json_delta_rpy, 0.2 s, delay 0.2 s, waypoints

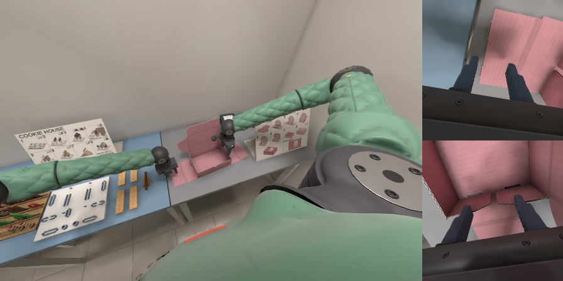R 555 -386 81, 1 0 -100, 100 -7 1, 65. L 580 -21 51, 0 -8 -100, -7 -99 8, 44. Base. Head -29 50. Camera 127 -38 829, 56 -31 -77, -49 -87 0

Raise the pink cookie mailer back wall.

{"right": {"position": {"x": -0.7, "y": -1.4, "z": -11.0}, "rotation": {"roll": 0.1, "pitch": 0.7, "yaw": 0.0}, "grip": 0.62}, "left": {"position": {"x": 0.0, "y": 0.0, "z": -15.0}, "rotation": {"roll": 0.1, "pitch": 0.0, "yaw": 0.0}}, "base": {"forward": 0.0, "left": 0.1, "turn_left": 0.0}}
